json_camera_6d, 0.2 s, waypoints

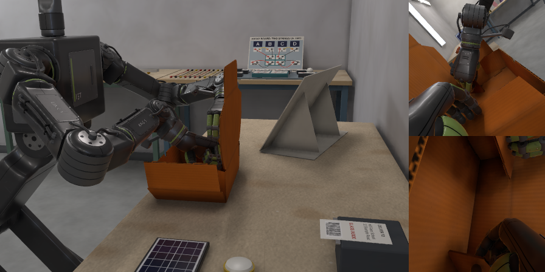R 21 115 1113, 39 87 -29, 74 -12 66, 0, tips 17 36 107, 20 49 108, 6 46 62, -10 43 56, -22 41 51. L 30 13 1315, -4 100 -7, 18 8 98, 45, tips 15 -17 124, 21 -77 126, 4 -77 125, -13 -77 122, -28 -78 110. Base. Camera 434, -2 -97 -25
{"right": {"position": [0.021, 0.115, 1.113], "rotation": [-0.541, 0.475, 0.695, 0.743, -0.117, 0.659], "gripper": 0.000, "thumb": [0.017, 0.036, 0.107], "index": [0.020, 0.049, 0.108], "middle": [0.006, 0.046, 0.062], "ring": [-0.010, 0.043, 0.056], "little": [-0.022, 0.041, 0.051]}, "left": {"position": [0.030, 0.013, 1.315], "rotation": [-0.982, -0.029, 0.185, 0.182, 0.081, 0.980], "gripper": 0.045, "thumb": [0.015, -0.017, 0.124], "index": [0.021, -0.077, 0.126], "middle": [0.004, -0.077, 0.125], "ring": [-0.013, -0.077, 0.122], "little": [-0.028, -0.078, 0.110]}, "base": [0.000, 0.000, 0.000]}

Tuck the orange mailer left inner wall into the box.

{"right": {"position": [0.021, 0.117, 1.114], "rotation": [-0.544, 0.475, 0.692, 0.741, -0.114, 0.662], "gripper": 0.000, "thumb": [0.020, 0.057, 0.092], "index": [0.023, 0.031, 0.092], "middle": [0.006, 0.045, 0.063], "ring": [-0.010, 0.043, 0.055], "little": [-0.021, 0.041, 0.051]}, "left": {"position": [0.030, 0.012, 1.315], "rotation": [-0.982, -0.029, 0.185, 0.178, 0.153, 0.972], "gripper": 0.044, "thumb": [0.015, -0.017, 0.124], "index": [0.021, -0.076, 0.125], "middle": [0.004, -0.076, 0.125], "ring": [-0.013, -0.077, 0.122], "little": [-0.028, -0.078, 0.110]}, "base": [0.000, 0.000, 0.000]}
